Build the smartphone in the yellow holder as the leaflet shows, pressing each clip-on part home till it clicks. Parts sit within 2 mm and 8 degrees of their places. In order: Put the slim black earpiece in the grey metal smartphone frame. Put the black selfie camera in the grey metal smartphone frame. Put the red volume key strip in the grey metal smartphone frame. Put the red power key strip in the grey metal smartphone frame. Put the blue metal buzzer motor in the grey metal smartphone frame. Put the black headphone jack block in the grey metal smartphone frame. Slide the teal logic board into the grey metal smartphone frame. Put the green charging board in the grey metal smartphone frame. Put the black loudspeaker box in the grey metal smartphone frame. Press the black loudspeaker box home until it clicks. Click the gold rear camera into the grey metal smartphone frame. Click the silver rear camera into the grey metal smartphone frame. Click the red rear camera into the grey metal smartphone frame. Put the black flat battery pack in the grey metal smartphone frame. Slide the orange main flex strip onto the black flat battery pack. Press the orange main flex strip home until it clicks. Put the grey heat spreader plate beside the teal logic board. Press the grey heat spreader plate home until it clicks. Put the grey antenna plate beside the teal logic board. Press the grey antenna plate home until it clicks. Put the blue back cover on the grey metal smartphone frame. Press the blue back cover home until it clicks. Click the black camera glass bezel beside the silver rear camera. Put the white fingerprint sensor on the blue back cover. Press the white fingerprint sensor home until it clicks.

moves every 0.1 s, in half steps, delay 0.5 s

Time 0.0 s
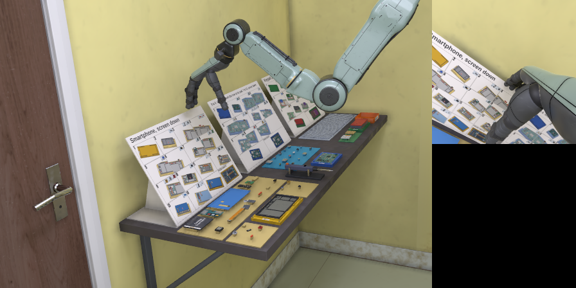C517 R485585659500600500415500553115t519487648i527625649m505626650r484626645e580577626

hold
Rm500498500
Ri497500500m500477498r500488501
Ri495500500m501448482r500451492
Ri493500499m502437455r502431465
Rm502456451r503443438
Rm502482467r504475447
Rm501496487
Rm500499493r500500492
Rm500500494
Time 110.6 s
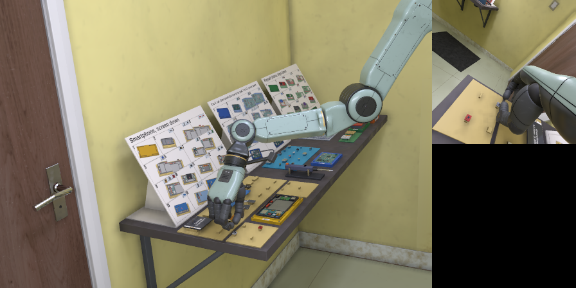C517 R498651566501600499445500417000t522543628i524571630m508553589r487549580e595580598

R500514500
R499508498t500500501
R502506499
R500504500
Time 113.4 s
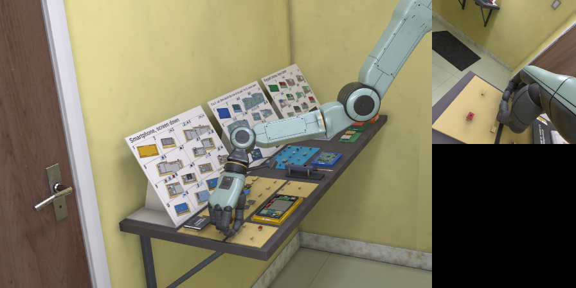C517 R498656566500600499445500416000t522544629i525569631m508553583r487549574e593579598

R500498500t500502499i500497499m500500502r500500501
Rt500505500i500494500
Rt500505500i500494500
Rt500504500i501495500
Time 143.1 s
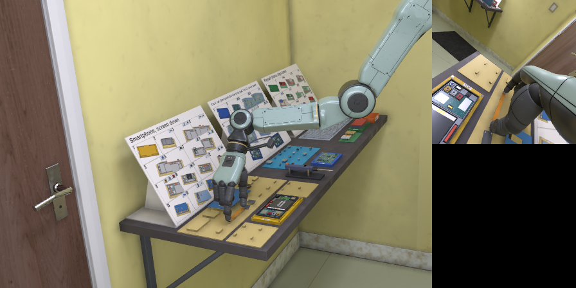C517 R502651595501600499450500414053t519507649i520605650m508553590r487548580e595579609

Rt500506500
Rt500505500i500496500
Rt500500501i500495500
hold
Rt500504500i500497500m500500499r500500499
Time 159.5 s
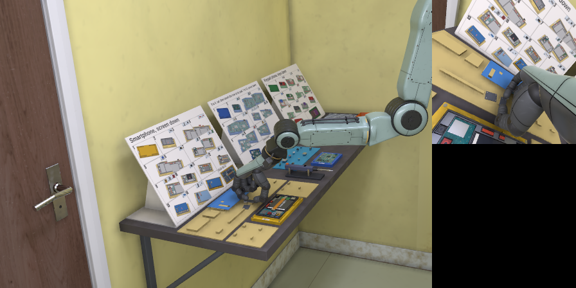C517 R515657618500600500419499559008t523536629i524574631m508553581r487549572e628593601

R550496435
R544502439
R537504447
R529506458
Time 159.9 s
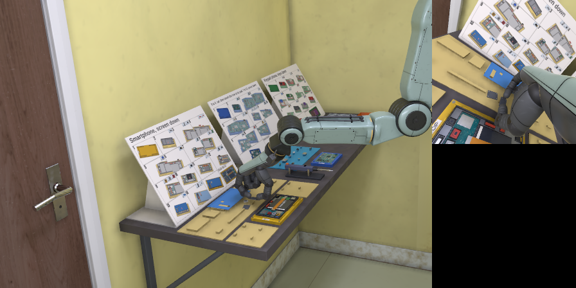C517 R518653614499600501419499559008t523536629i524574631m508553578r487550569e632593600

R521510473
R512510484
R506506492
hold
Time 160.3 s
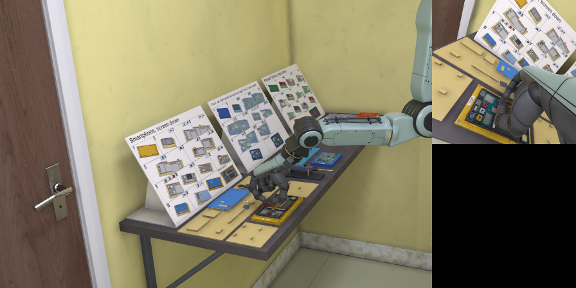C517 R528652600499600501419499559008t523536629i524574631m508554577r487551569e641595598

hold
hold
R500502500499498498500
R500504500
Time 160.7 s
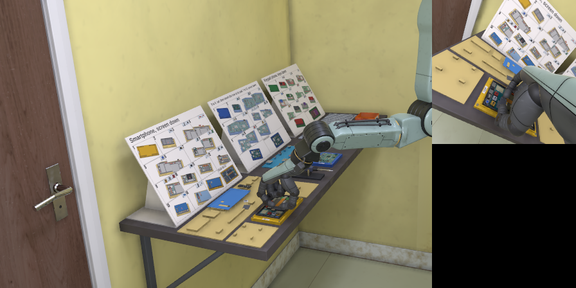C517 R533653593499600501419499559008t523536629i524574631m508554577r487551569e644595599

R500504500
R500504500
hold
hold
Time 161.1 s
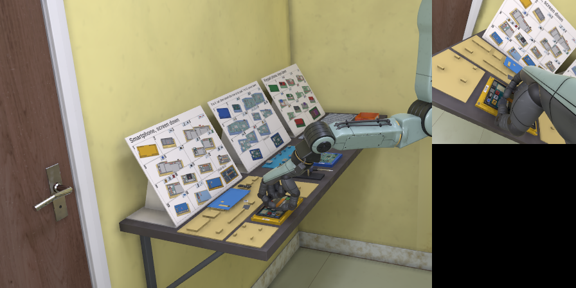C517 R533654593500600500419499558008t523536629i524574631m508554577r487551569e644595599

hold
Rt500502499i500498499
Rt500501500i500499500
Rt500499500i500501500
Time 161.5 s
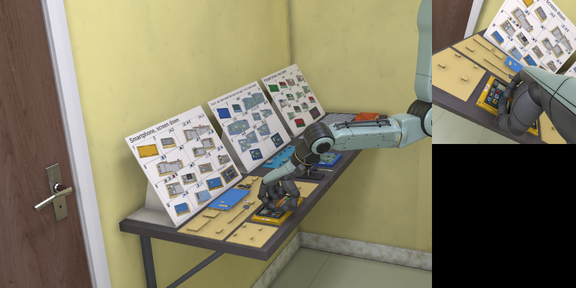C517 R533655593500600500418500558008t523536629i524574631m508554577r487551569e644595599

hold
Rt500498500i500502500
Ri500503500m500499505r500499505
Rm500499508r500499506
Rt500501500m500499509r500498507
Rt500501500m500500506r500499506
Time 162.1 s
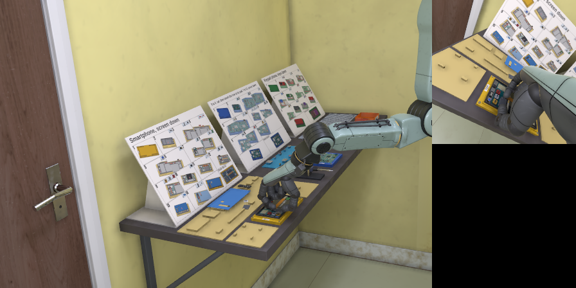C517 R533655593500600500418500558009t523536629i524574631m508554577r487551569e644595599

Rm500500504
hold
Rr500500501
Rm500500501
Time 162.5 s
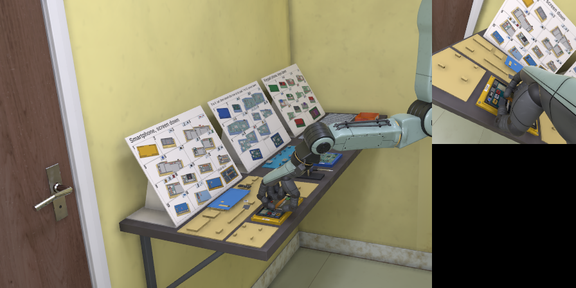C517 R533655593500600500418500558011t523534629i524577631m508552582r487550573e644595599

R500498500
R500494500
R498494501
R498498501499500498500
hold
R500500500498500499500
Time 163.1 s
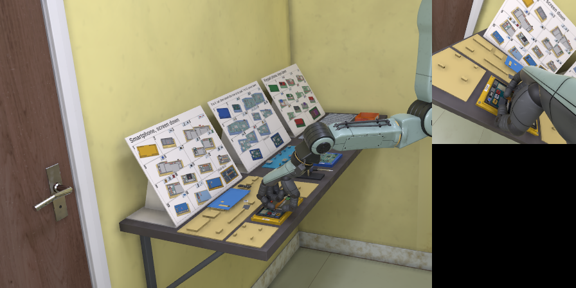C517 R533655593500600500418500558011t522535629i524577631m508552589r487548579e644595599

Rt500501500i500498500
Rt500505500i500495500
Ri500495500
Ri500495500
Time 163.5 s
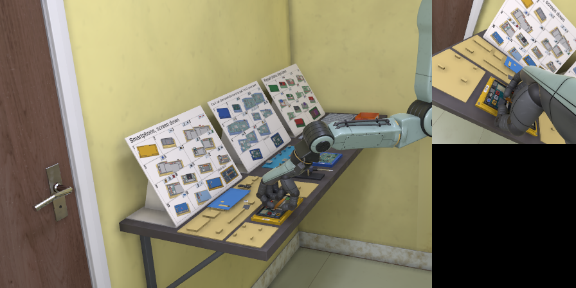C517 R533654593501600500418501558011t523535629i524577631m508552590r487548579e644595599

Ri501495500
hold
Rt500502500i500498500
Rt500504500
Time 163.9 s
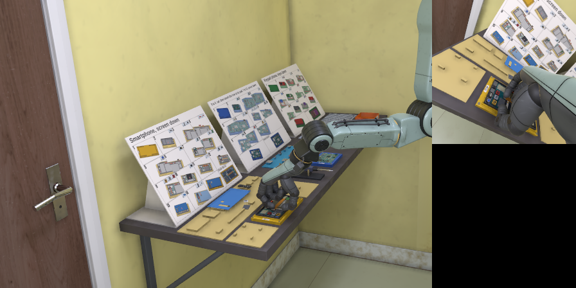C517 R533654593501600499418502558008t523537629i524575631m508552590r487548579e644595599

Rt500501499i500498499m500500499r500500499
Rt499500500i500500499m500501500r500500501
Rt500501500i500501500r500500501
Rm500500501
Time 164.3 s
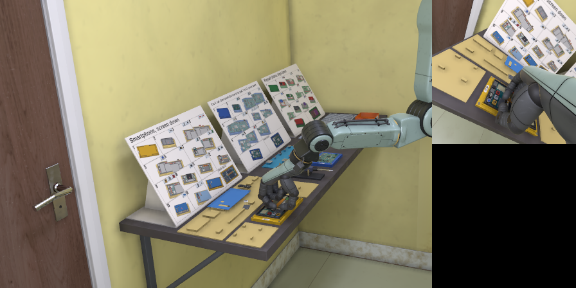C517 R533654593501600499418502558001t523540629i525569631m508552590r487548579e644595599

hold
hold
R498504501
R496506501
R498506501
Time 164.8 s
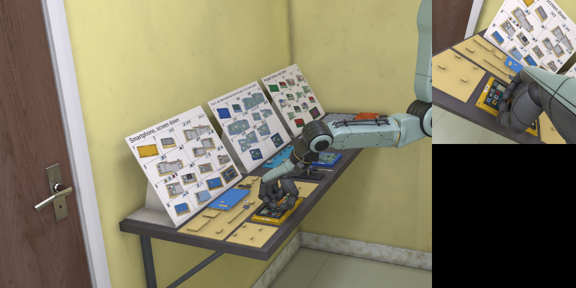C517 R533654593501600499418502558000t522543629i524569630m508553589r487548580e644595599

R500504500
R502506499
R502510501
R502512501
R502516501i500500501
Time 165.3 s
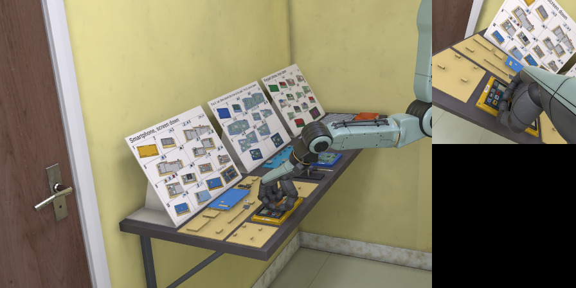C517 R533655593501600499418502558000t522544629i524569631m508552590r487548580e643595598

R504520501
R504522501t500502500i500498500m500500498r500500498
R504522501501500498500t500503499i500497499m500499496r500500496
R504520501
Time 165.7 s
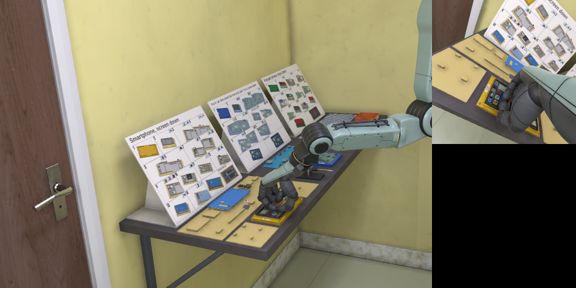C517 R533656593501600499418501558000t522544628i525569630m508552590r487548580e643595598

R504512501m500500496r500500496
R504504501m500500496r500500497
R502496501m500500496r500500497
R500492500t500501501m500500496r500500497
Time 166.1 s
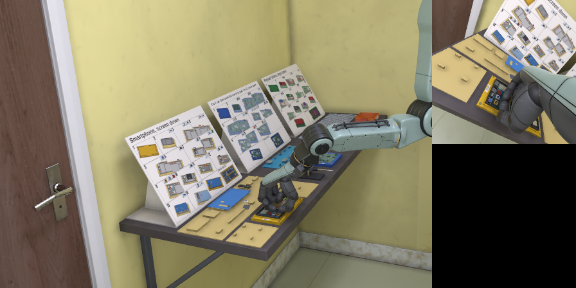C517 R533656593500600499418501558000t522545627i525567629m508552589r487548579e643595598

R500488500t500497502i499504502m500500503r500500506
R500488500i499503502
R500494500
Rm500500503
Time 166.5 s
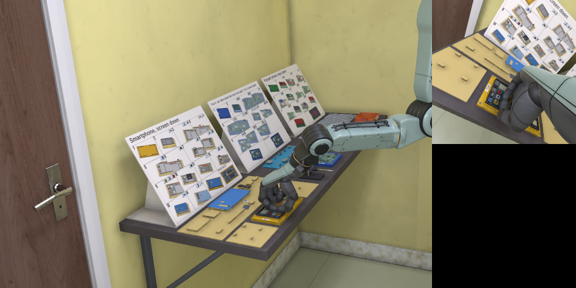C517 R533656593501600499419501558000t522547626i525565628m508552583r487548574e643595598

Rm500500503
hold
R500498500m500501502
R500486500
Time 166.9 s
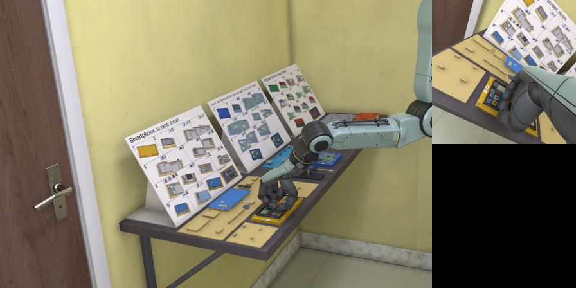C517 R533654593501600499418501558000t522544628i524569631m508552586r487548579e643595598

R500476500
R500472500
R500472500
R500476500
R500484500
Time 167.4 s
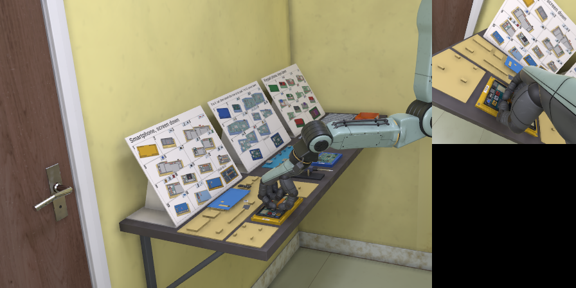C517 R533654593501600499418501558000t522544628i524569631m508552588r487548580e643595598

R500492500
hold
R500500500
hold
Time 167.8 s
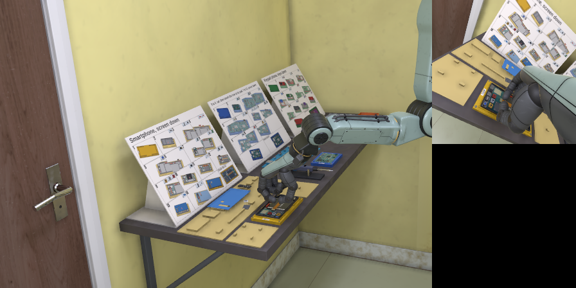C517 R533647593501600499418501558000t522544628i524569631m508552589r487548580e643595598

hold
Rt500496505i499506507
Rt500482516i496523518
Rt501460520i495543518
Rt498457513i497542508
Rt498467503
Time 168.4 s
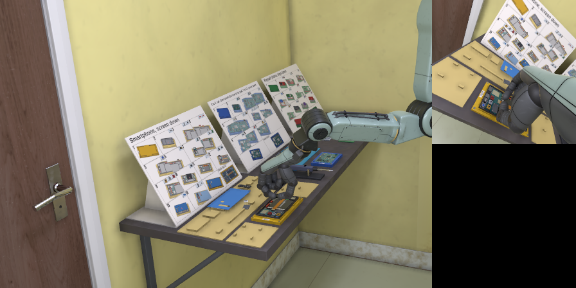C517 R533646593501600499418501558000t522544628i524569631m508552589r487548580e643595598

Rt498482499i501509499
Rt499491498
Rt499495499i500503500
Ri500504499
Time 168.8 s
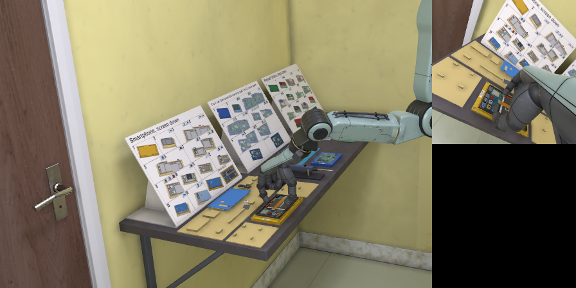C517 R533646593501600499418501558045t523514648i519605651m508552589r487548580e643595598

R499498502500494500500t500507501i500495501
R493496506500482500500t500511501i500490501
R488496510500474500500t500513501i500489501
R484496511498468501500t500511500i500491499
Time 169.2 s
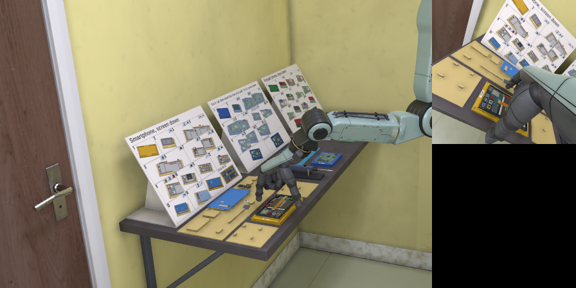C517 R533646593501600499418501558079t520489648i520621650m508552589r487548580e643595598

R484498511499464502500t500511500i500491500
R485498513499464502500t500511500i500490500
R485498513499464502500t500511500i500490500
R485498513501464502500t500511500i500489500
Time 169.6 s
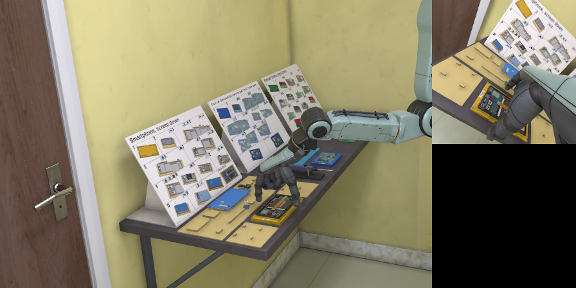C517 R532645594502600500414502550068t520496649i520614650m508552589r487548580e644595599

R485498513501464502500t500510500i500490500
R485500513498464501500t500509500i500489500
R485500513498464501500t500509500i500490500
R485500513499466502500t499509500i500489500
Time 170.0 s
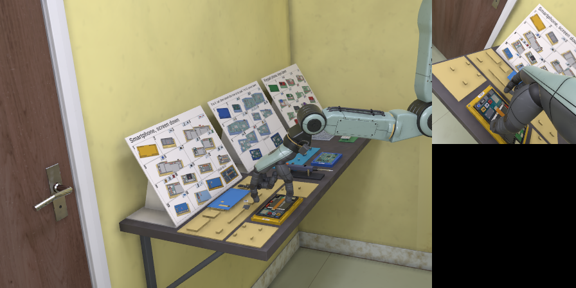C517 R528645596501600499403501525048t520510649i520602650m508553589r487548580e644595599

R485500513501466502500t500510500i501489500
R485500513500464500500t500510500i501489500
R484500511498464501500t500511500i501494500
R485500513498464501500t500506500i501494500
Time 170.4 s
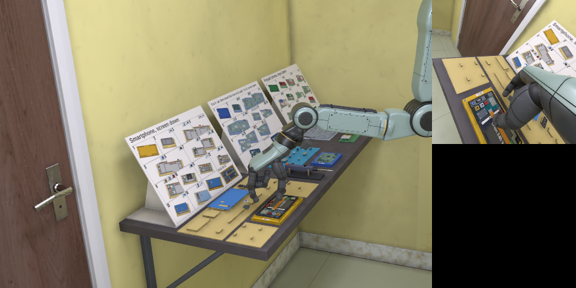C517 R525645599501600499400501497028t520523649i520588650m508552589r487548580e641595600

R485500513500464500500t500503499i501494499r500500499
R485500513500464500500i500498500r500500501
R485500513498464501500r500500501
R485500513498464501500t500503499i500497499m500500499r500500499
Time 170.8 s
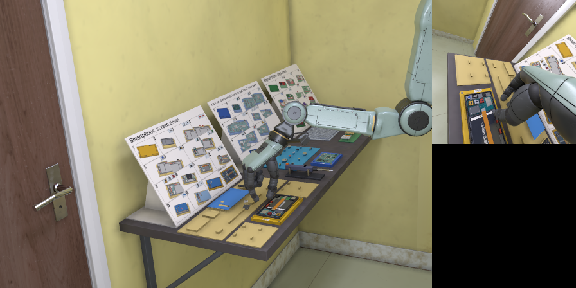C517 R522645602500600499404500470009t520535649i521574650m508552589r487548580e635594602

R484500511500464500500t500506499i501493498m500500496r500500496
R483502513500464500500
R483502513498464501500t499497501i499504501m500500502r500500502
R484502511498464501500t500498502
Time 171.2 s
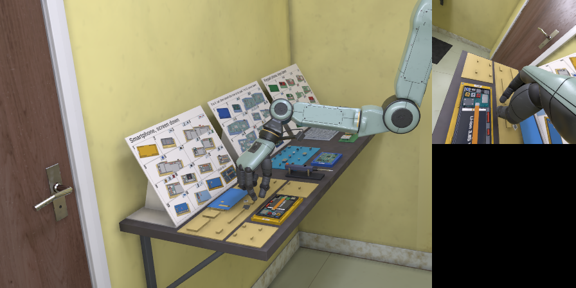C517 R518645604500600498416499445002t520540648i522570650m508553589r487548580e626592605

R485502513500466500500t500498501
R485502513500466500500
R484504511500466500500
R486506510500470500500
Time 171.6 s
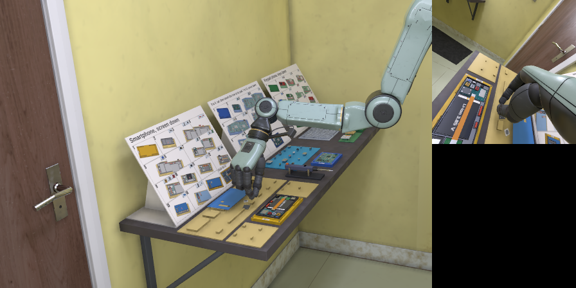C517 R515645607500600498435498424000t520545647i522564649m508553586r487548577e615589610

R492506507500478500500
R497504503500488500500
hold
R500498500
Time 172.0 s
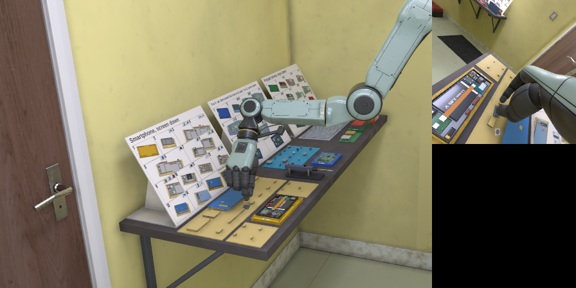C517 R511646610500600497458497409000t520542648i521570650m508553589r487549580e603583614

hold
R500504500
R500514500498500501500
R500520500496500501500
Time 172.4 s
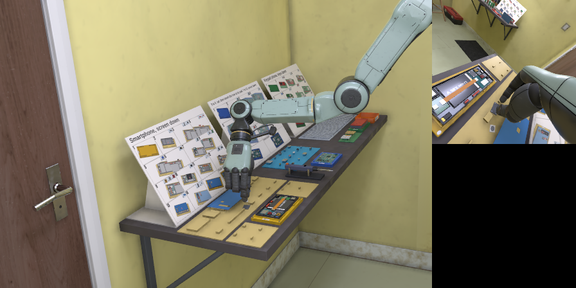C517 R510647611500600497471497404000t520542648i521570650m508553589r487549580e594578617

R501520502
R501518502499500502500
R500514500497502503500
R500510500
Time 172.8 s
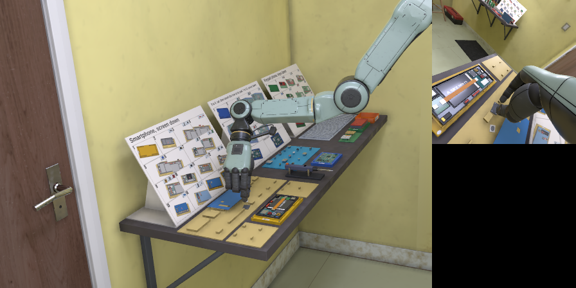C517 R510648611500600497471497404000t520542648i521570650m508553589r487549580e594577617

R502506501498500501500
R502504499
R500506500
Rt500499501
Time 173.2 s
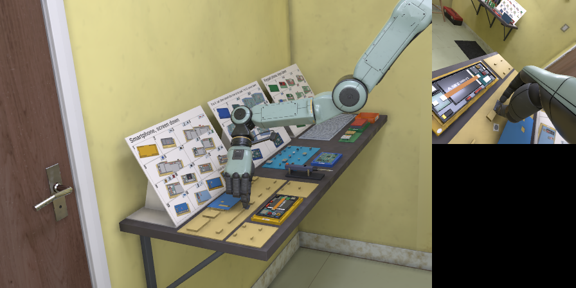C517 R510652611499600495471495404000t520542648i521570650m508553589r487549580e593577618

hold
Rt500498501i500499500
Ri501496500
Ri501495500
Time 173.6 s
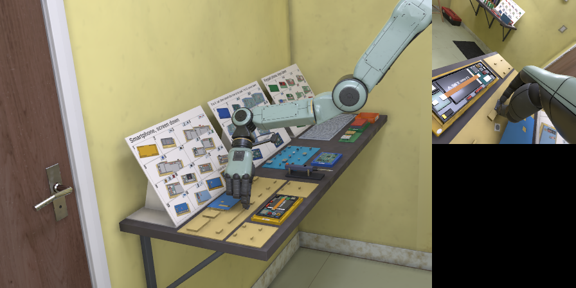C517 R510653611498600494471493405000t519543648i521570650m508553589r487549580e593577619

Ri501495500
Rt499500500i500496500
Rt500504499i500497499m500500499r500500499
Rt501508498i501494497m500500496r500500496
Ri501495498
